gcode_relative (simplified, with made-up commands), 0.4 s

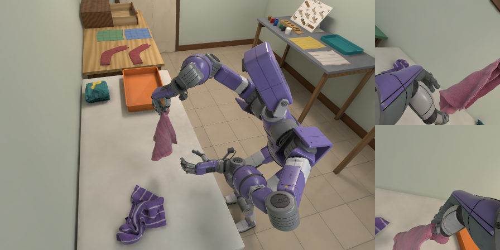R 601 -83 412, 3 -2 -100, 85 -53 4, 0, tips 10 37 125, 21 49 125, 8 53 127, -12 47 122. L 501 18 204, 46 -87 -18, -88 -47 0, 57, tips 15 -11 124, 21 -83 125, 4 -83 125, -13 -83 122. Base. Camera 725 596 1034, -24 -66 -71, -96 29 5

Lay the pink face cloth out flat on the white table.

T1 G91 G1 X5.6 Y20.6 Z-0.5
T2 G91 G1 X0.0 Y0.0 Z0.0 A0.0 B0.0 C0.0 S57.3
M100 (base) -5.4 -21.2 0.0
